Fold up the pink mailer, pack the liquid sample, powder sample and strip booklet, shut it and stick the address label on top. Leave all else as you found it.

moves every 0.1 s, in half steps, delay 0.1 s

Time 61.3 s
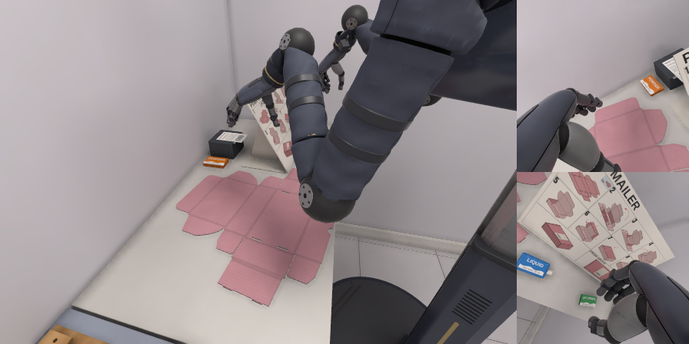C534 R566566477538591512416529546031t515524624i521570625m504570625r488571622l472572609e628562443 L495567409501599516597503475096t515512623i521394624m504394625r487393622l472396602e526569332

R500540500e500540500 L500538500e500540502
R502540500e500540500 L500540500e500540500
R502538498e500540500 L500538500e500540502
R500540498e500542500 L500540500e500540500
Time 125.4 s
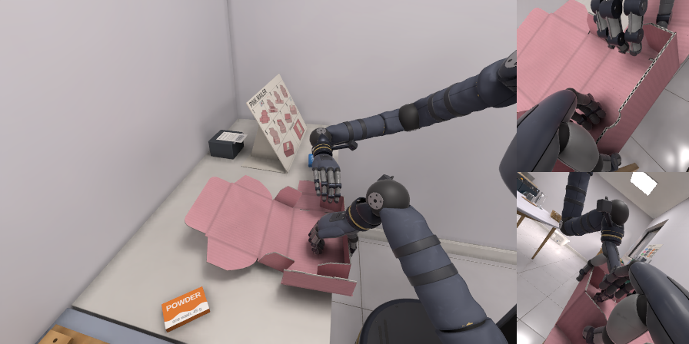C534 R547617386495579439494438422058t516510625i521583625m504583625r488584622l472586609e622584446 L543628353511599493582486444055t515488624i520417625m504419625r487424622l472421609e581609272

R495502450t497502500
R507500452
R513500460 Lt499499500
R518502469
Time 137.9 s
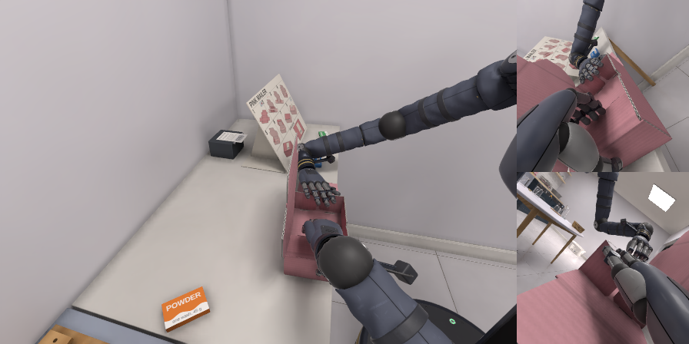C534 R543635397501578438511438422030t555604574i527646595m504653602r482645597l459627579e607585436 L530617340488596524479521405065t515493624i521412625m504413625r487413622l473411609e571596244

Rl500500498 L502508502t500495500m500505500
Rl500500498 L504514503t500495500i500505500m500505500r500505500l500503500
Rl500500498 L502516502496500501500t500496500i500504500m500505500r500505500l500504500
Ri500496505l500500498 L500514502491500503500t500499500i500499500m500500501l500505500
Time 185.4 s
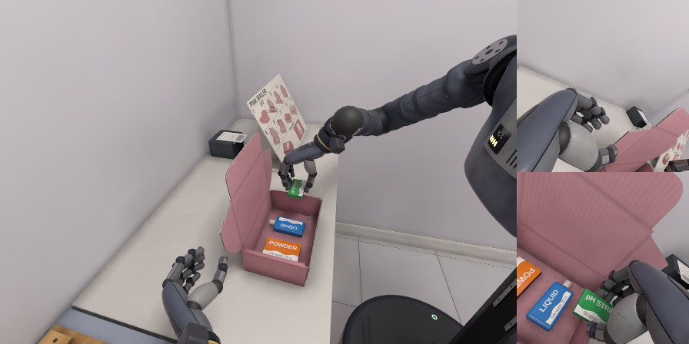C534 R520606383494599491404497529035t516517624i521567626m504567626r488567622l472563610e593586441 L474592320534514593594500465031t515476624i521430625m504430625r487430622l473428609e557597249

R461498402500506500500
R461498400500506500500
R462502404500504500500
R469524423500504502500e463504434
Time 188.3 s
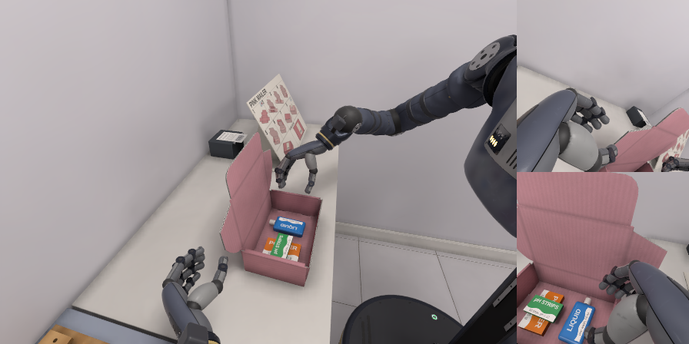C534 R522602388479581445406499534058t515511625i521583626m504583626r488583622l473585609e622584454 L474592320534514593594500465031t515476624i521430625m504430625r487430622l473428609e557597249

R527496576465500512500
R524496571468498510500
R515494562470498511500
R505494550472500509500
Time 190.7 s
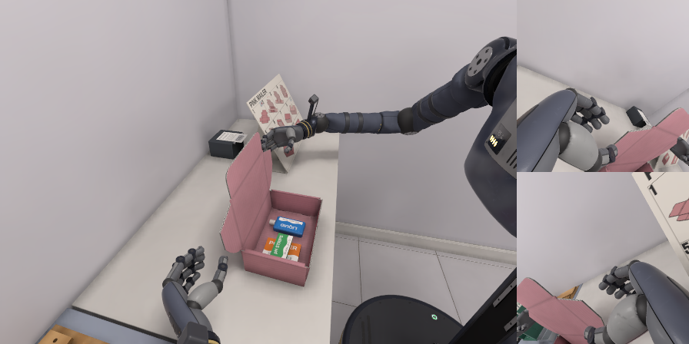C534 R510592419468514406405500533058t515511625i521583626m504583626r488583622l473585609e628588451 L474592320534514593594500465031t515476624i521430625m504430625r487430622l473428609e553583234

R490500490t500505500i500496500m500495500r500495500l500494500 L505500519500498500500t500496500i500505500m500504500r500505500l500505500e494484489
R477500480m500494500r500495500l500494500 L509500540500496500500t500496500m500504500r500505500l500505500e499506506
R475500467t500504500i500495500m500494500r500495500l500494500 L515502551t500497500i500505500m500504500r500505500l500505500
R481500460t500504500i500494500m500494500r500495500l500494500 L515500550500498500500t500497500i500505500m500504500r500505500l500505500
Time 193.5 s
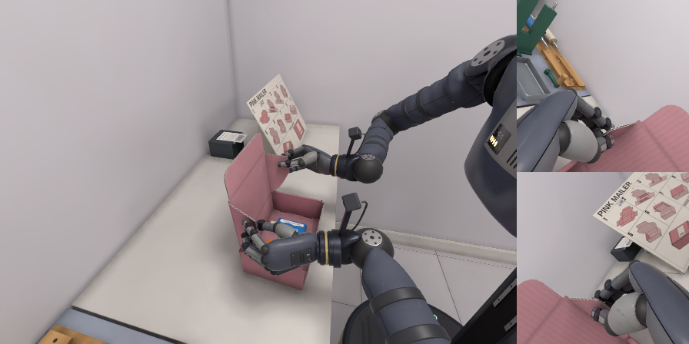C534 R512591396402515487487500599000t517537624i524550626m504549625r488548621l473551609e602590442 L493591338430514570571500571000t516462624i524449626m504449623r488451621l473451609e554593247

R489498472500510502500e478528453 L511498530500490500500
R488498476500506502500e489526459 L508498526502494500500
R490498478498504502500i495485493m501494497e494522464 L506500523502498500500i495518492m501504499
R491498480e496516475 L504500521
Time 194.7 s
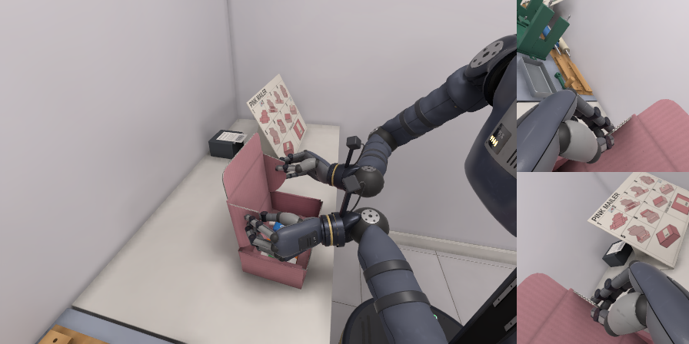C534 R510591392401515498498500600001t517536624i524553626m505552626r487549622l472551609e599595433 L492591342426515566566501575002t516463624i522446627m504446624r487450622l473451609e553594250

R523494510500468502500t500498499i500503500m500503500r500503500l500504500 L502496468502536498500t499503499i498496500m500497500r500497500l500496500
R537494533500466502500t500497499i500505500m501504499r500504500l500505500 L505496452502536500500t500503500i499497500m500496500r500496500l500495500
R539494552500466502500t499492500i500511500m500510500r500510500l499511500 L494494440500534500500t500509500i500487499m500491500r500490500l499485501
R521496567500464502500t499484501i499517499m500517500r500520500l500518500 L471496438500536500500t500516500i500478497m500487500r500479500l500480500
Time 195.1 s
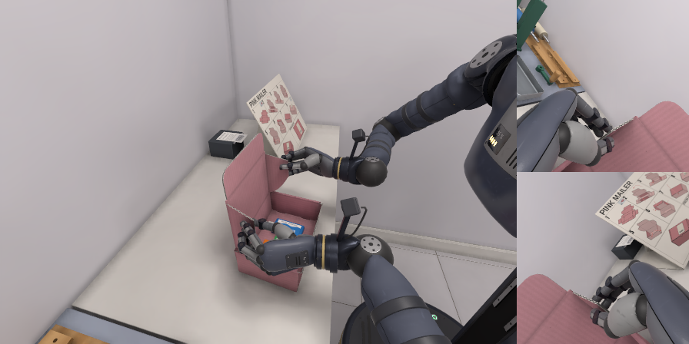C534 R516590396404514477477500597009t517534623i523558627m505556626r487554622l472555609e613586450 L492590334445514582583500556008t515466624i520444627m504442625r487445622l473447609e555580230

R497500575500462500500t499477501i498519499m499519500r501521500l499521501 L447500444500538500500t500522501i500475497m500484501r500476500l499476500
R476504577498464500500i499518499m499519499r500522500l501516501 L429504457500536500500i501482499m500481501r500483500
R463504573498466500500t499491500l501511500 L424504472500532500500r500489500l500486499
R452504552500468500500l501508499 L429504497500532500500
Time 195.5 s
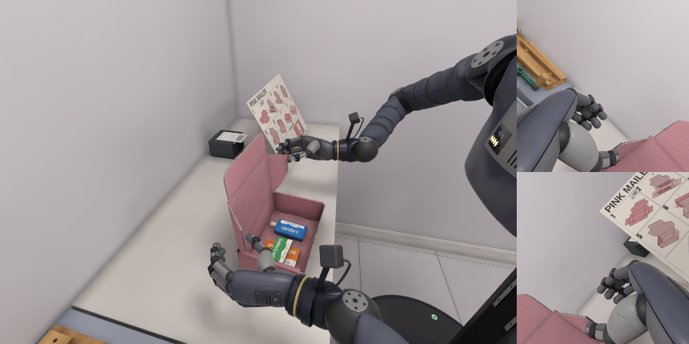C534 R514590410413514452452500588054t516511625i521580626m504579625r487579622l472578610e625568464 L481590324468514594595500532053t515488625i520418625m504422625r487421622l472421610e556568220

R446504529502470500500m500502500l500506499e488476510 L442504516500530500500t500501499
R463504512500482498500 L465506516500518500500
R485502503 L487504506
hold
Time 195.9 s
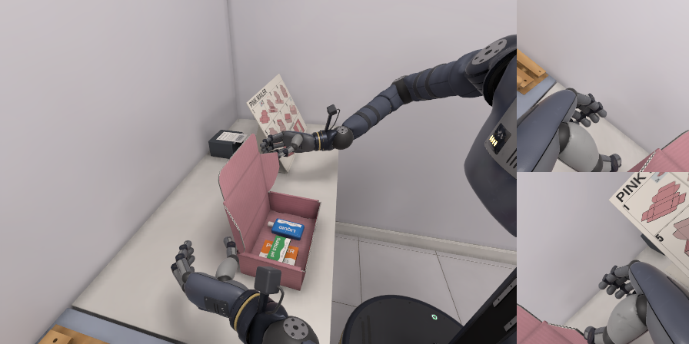C534 R506591415423514438437501578058t515510624i522583625m504583625r487583622l472585609e623565465 L471592326485514598599499515057t515489624i521417625m504417625r487417622l472415609e554573224

hold
hold
hold
R498500500 L498500502
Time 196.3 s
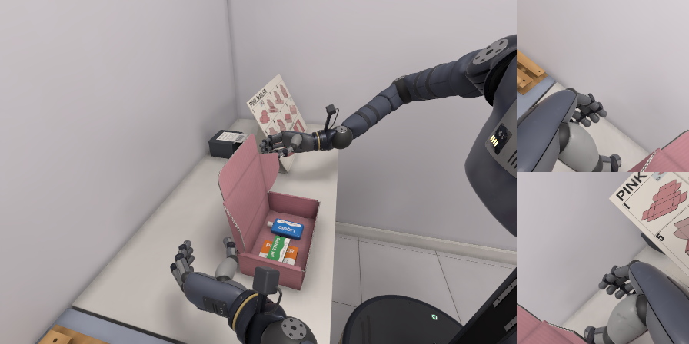C534 R506591415423514438437501578057t515511625i522583625m504583625r487583622l472585609e623565465 L472591326485514598599500515058t515489624i521417625m504417625r487417622l472415609e554572224

R498498500 L500500502
R498500500
hold
hold
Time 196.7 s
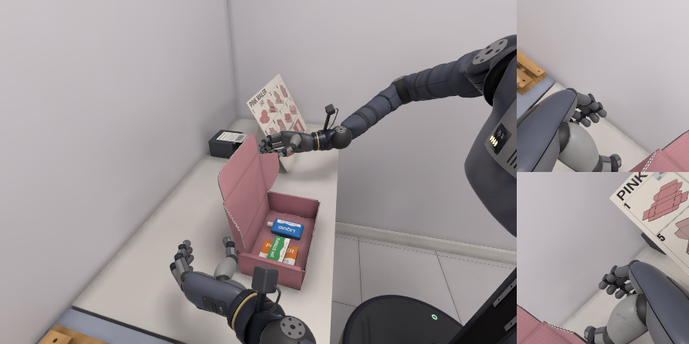C534 R506591415423514438438501578057t515511625i522583625m504583625r487583622l472585609e623565465 L472591327485514598599500515058t515489624i521417625m504417625r487417622l472415609e554572224

R500498500500500502500
R488498490500492502500 L499500508500506500500
R462500473500478500500 L497500526500514500500
R457500466500472500500 L500500533500520500500
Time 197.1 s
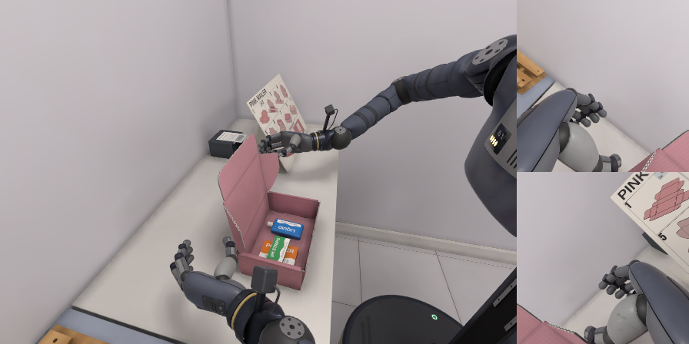C534 R504591413426513435434500575057t515511625i522583625m504583625r487583622l472585609e620567464 L472591328488514598599500512058t515489624i521417625m504417625r487417622l472415609e553575226

R477500471500474500500 L506500525498522500500
R496498477500476500500 L513498519498522500500
R502496478502476500500 L515494517500524502500
R498498477502476500500 L513498517502524500500
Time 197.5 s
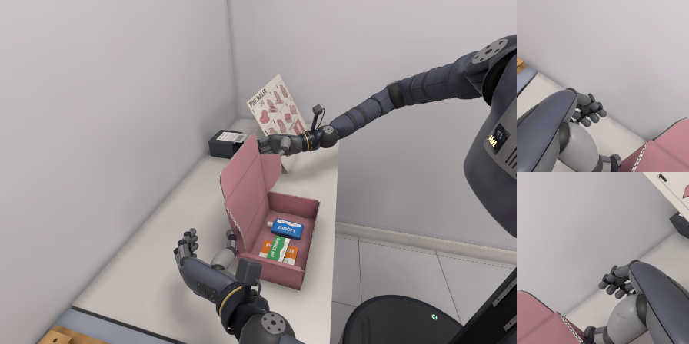C534 R500591406440513421420500561057t515511624i522583625m504583625r487583622l472585609e618570462 L474591334504514599600500496057t515489624i521417625m504417625r487417622l472415609e554582232

R494500477500478500500 L509500520502522500500
R492500474500476500500 L508500524500524500500
R490500476500474500500t501499500 L508498526498526500500t500501501
R490502478500474498500t501498500 L506498525500526500500
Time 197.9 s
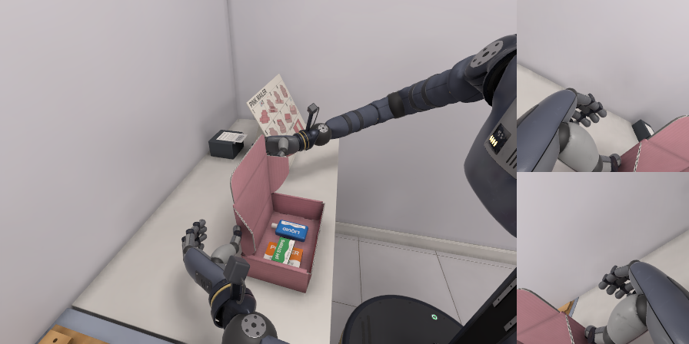C534 R499591400456514412411500545057t515512624i522583625m504583625r487583622l472585609e618582454 L477591338522514596597500477057t515489624i521417625m504417625r487417622l472415609e552585238

R488500477500474500500 L504500525500526500500
R487498479500474500500t500499500 L502500523500526500500t501500500
R489500482500476500500 L502500521500526500500
R490498488500482500500 L501500516500518500500
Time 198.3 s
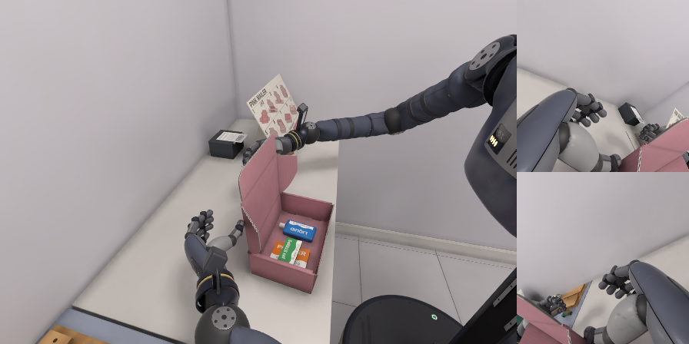C534 R497591396474514405404500527058t515510624i522583625m504583625r487583622l472585609e611588448 L478591343541513590591500458057t515489625i521417625m504417625r487417622l472415609e546586246

L501500508500508500500
Lt500501500
hold
hold
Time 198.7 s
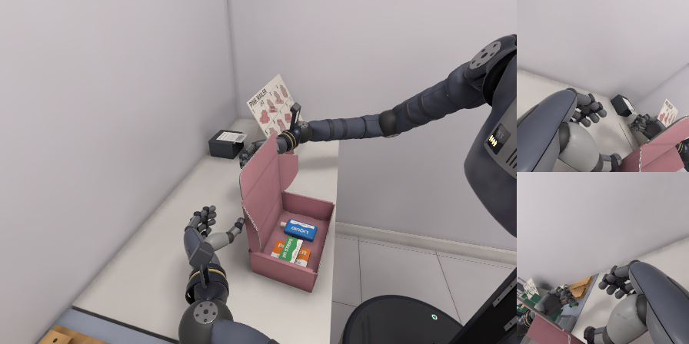C534 R496591394479514403402500521058t515510624i522583625m504583625r487583622l472585609e609588447 L478591345547513587588500453057t515489625i521417625m504417625r487417622l472415609e544586248

hold
hold
R504500501
hold
hold
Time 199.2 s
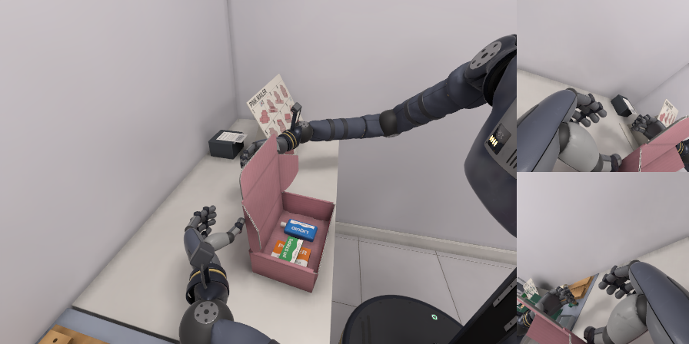C534 R497591394479514403402500521058t515510624i522583625m504583625r487583622l472585609e610588447 L478591344547513587588500453057t515489625i521417625m504417625r487417622l472415609e544586248

hold
R507502507500510500500t500504500i499496500m500496500r500496500l500495500 L497504485500494500500t500497500i500504500m500504500r500504500l500505500
R516504515500520500500t500512500i499488500m500488500r500488500l500487500 L493506470500486500500t500489500i500512500m500512500r500512500l500513500
R521506518500524500500i500488500m500488500r500488500l500487500 L491506462500476500500t500489500i500512500m500512500r500512500l500512500
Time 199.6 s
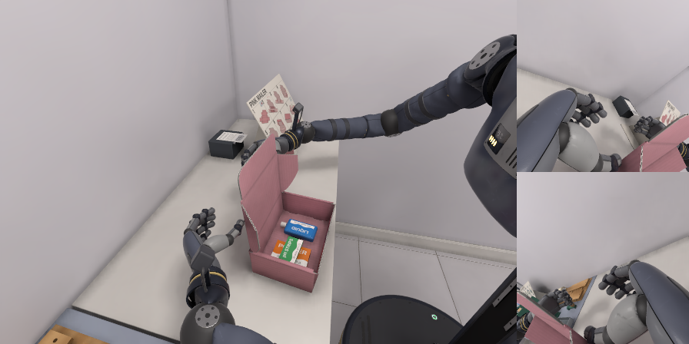C534 R498591396472514405404500528049t515514625i521578626m504578625r487579622l472579609e613587449 L477592341542514590591500457049t515486625i521421625m504422626r487422622l472420609e547586246

R523504518500526500500t500511500i500488500m500488500r500488500l500487500 L492504466500468500500t500489500i500512500m500512500r500513500l500512500
R533506530500530500500t500510500i500487500m500488500r500487500l500488500 L500504476500462500500t500489500i500512500m500513500r500513500l500512500
R542502540500534502500t500510500i500489500m500489500r500489500l500495500 L511502486500462500500t500489500i500511500r500506500l500505500e534488449
R541498534500534502500t500510500i500494500m500495500r500494500l501495500e528412562 L515502486500464500500t500493500i500506500r500506500l500505500
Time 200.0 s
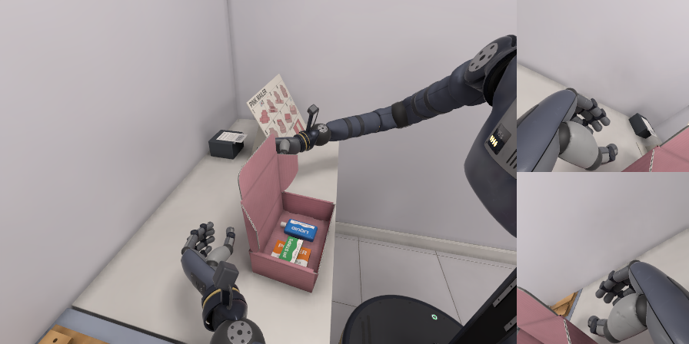C534 R504592403452514414413500549020t515528625i521562626m504563625r487562622l472564609e623579458 L476593336517514597598500482019t515471625i521437626m504438626r487437622l472435609e554586236

R532498526498534502500t500504500i500497500m500497500r500498500e510424545 L511500484500466500500t500495500i500503500l500503500
R525504519500536500500t500500499e506456523 L507502483500466500500t500498499i500502499m500502499
R522504512500536500500t499501500 L507500483502466502500t500493498i500505499m500502499
R521504510500536498500 L509500481502464500500t500499500i500501500m500501500
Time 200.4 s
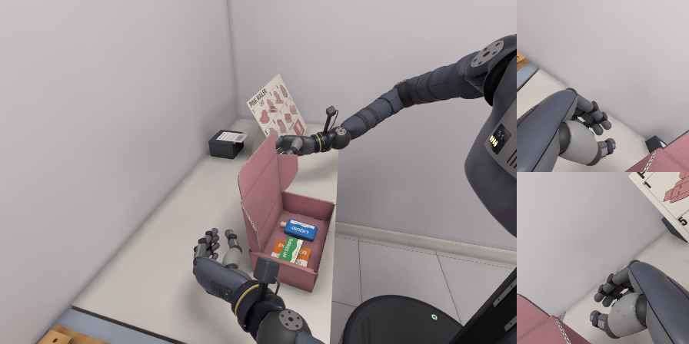C534 R510593408431514429429500570013t515532624i521559626m504560625r487561622l473562609e625568464 L477593333492514599600500508010t516466624i521441625m504441625r487440622l472438609e553574226

R519502507500536500500 L511502484500466500500m500499500
R515502505500536500500 L510502488498466500500
R514502502500534500500t500501500 L510502492500468500500i500499500
R512502500500532500500 L509502496500468500500
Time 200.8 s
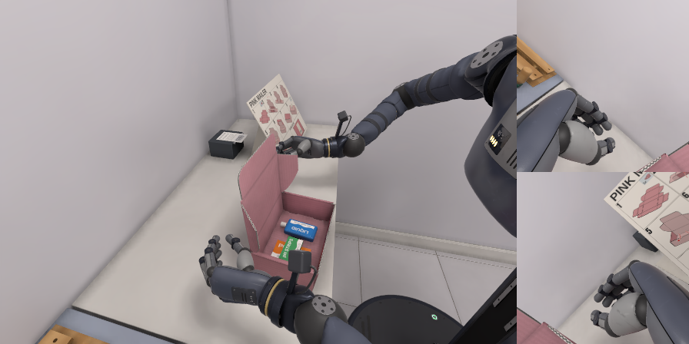C534 R513593410415514450450500586011t515534625i521559626m504560625r487560622l473562609e625572462 L479593330467514594594500533011t515466625i521441625m504440625r487440622l472438609e552570224

R511502496500532502500 L511504498500468500500
R509502496500532502500 L512502500500470500500e494524523
R507500493500532500500 L512504500500472500500
R508502491500532500500 L506502501500480500500
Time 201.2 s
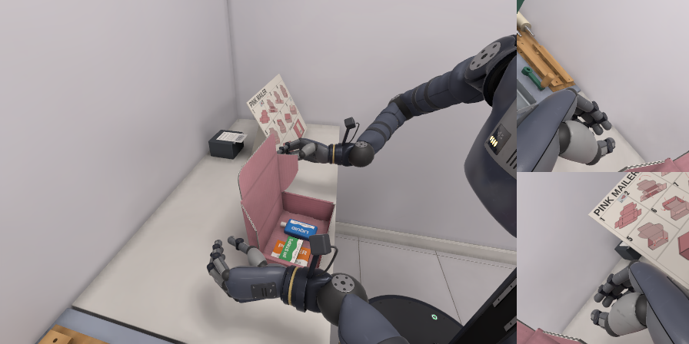C534 R515594410405514472471500596010t515534625i521559626m504560625r487560622l473562609e621581456 L481594329447514584585500553011t515466625i521441625m504440625r487440622l472438609e551576229

R508504491500530500500
R505502495500518500500
hold
R500500500500502502500
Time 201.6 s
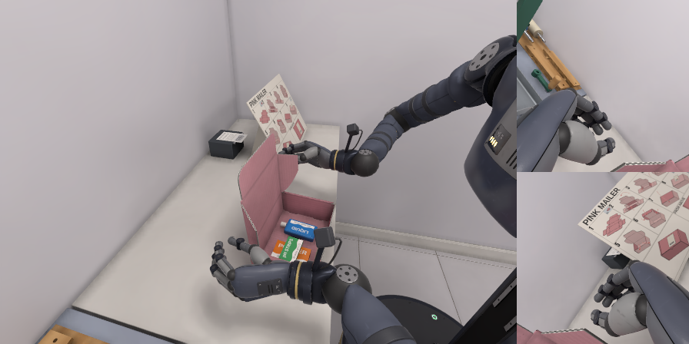C534 R516594410402515485485500599010t515534625i521559626m504560625r487560622l473562609e618587451 L481594329444514582582500557011t515466625i521441625m504440625r487440622l472438609e551577230

hold
hold
hold
hold
L502498500
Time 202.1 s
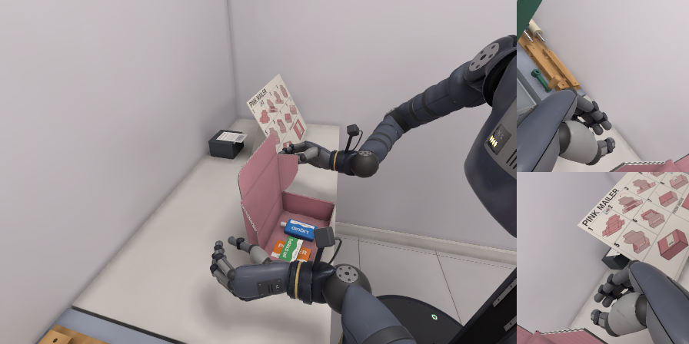C534 R516594410402514486486500599010t515534625i521559626m504560625r487560622l473562609e617587450 L481594329444514582583500556011t515466625i521441625m504440625r487440622l472438609e551577230

L502498498
hold
hold
hold
R501498492500502500500 L509498508500502500500
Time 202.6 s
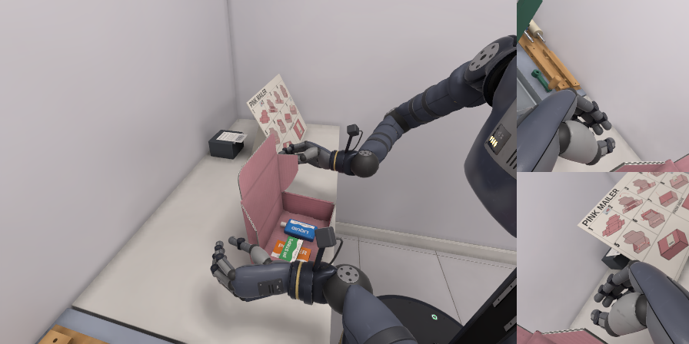C534 R516594410402514486486500599010t515534625i521559626m504560625r487560622l473562609e617587450 L481594328444514582583500556011t515466625i521441625m504440625r487440622l472438609e551577230

R505498483e488506490 L516498513500504500500
R510498475500502500500 L523498510
R515498472 L525498507
R517498471500498500500 L525498509500502500500
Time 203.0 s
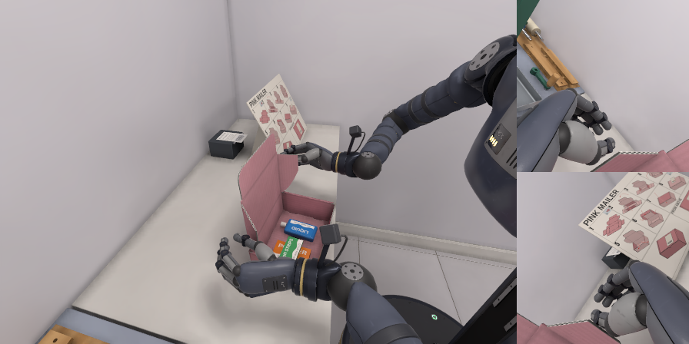C534 R517594406402514487487500599010t515534625i521559626m504560625r487560622l473562609e616589448 L485594330446514583584500555011t515466625i521441625m504440625r487440622l472438609e552577230

R513498472500496500500 L525498510500504500500
R509498475500492500500 L520498512500508500500
R504498476500488500500 L516500511500512500500
R499498482500484500500t500499500 L510500512500516500500
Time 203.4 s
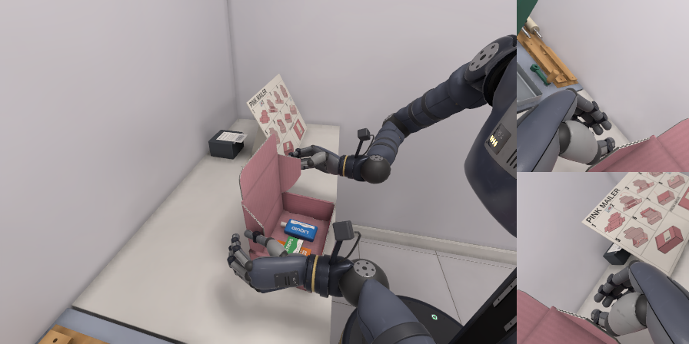C534 R520593400402514483483500598010t515535625i521559626m504560625r487560622l473562609e616590447 L489593333449514585586500551010t515466625i521441625m504440625r487440622l472438609e552577229

R497498485500482500500 L508498510500518500500t499500499
R497500491 L505498505
Rt501498500 Lt499501500
R500500498
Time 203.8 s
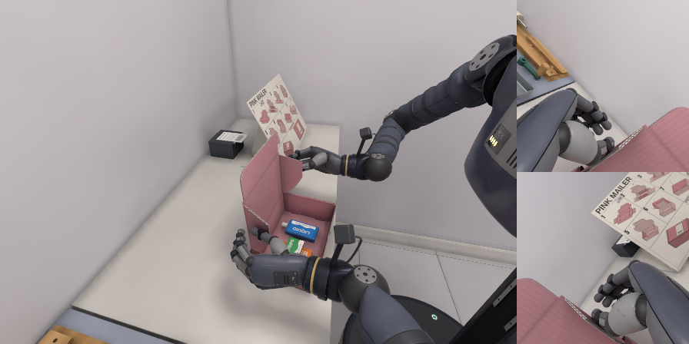C534 R520593397404514474474500596009t515536624i521559626m504560625r487560622l473562609e617588449 L491593335457514589590500543009t515465624i521441625m504440625r487440622l472438609e553576227

Rt501497500
hold
hold
Rt500497501
